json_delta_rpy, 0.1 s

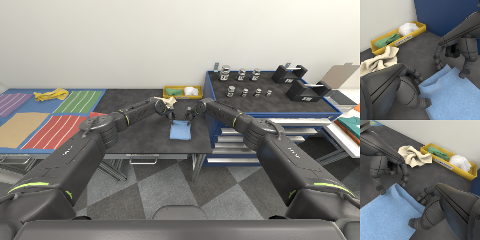R 622 -46 840, -32 32 -89, 94 20 -27, 43, tips 13 12 105, 20 67 105, 5 67 105, -8 34 55, -18 33 50. L 628 41 840, -32 -32 -89, -94 19 27, 42, tips 13 -12 105, 20 -67 106, 5 -67 106, -8 -34 56, -18 -33 50. Base. Head 0 50. Camera 132 0 1448, 64 0 -77, 0 -100 0

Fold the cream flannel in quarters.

{"right": {"position": {"x": 4.0, "y": 0.4, "z": 4.1}, "grip": 0.54}, "left": {"position": {"x": 3.4, "y": 0.8, "z": 4.3}}}
